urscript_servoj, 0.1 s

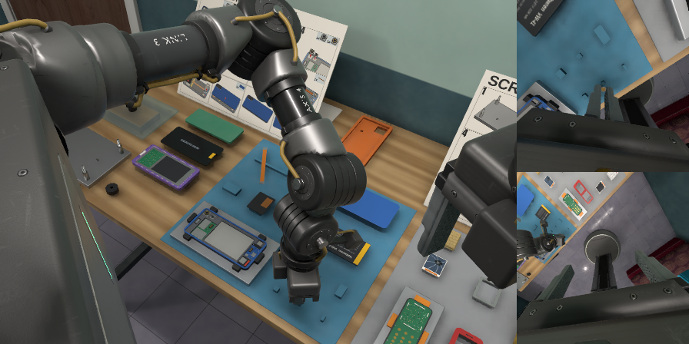R joints 129 17 -85 120 -84 41 -163, 375 -96 482, 0 0 -100, 0 -100 0, 110. L joints 79 23 -117 113 -64 -21 -26, 394 173 41, 0 0 -100, -39 -92 0, 8. Torso joints 830. Base. Camera 162 -170 787, 29 62 -73, 90 -43 -1
servoj([2.2543, 0.3010, -1.4808, 2.0979, -1.4621, 0.7079, -2.8449]) # right
rq_move(0) # right
servoj([1.3752, 0.4039, -2.0504, 1.9638, -1.1104, -0.3728, -0.4531]) # left
rq_move(235) # left
set_torso([0.830])
set_base([0.000, 0.000, 0.0000])

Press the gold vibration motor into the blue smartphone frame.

servoj([2.2546, 0.2992, -1.4807, 2.0970, -1.4621, 0.7081, -2.8440]) # right
servoj([1.3749, 0.4602, -2.0450, 1.9900, -1.1128, -0.3819, -0.3680]) # left
rq_move(238) # left
set_base([0.000, 0.000, -0.0004])
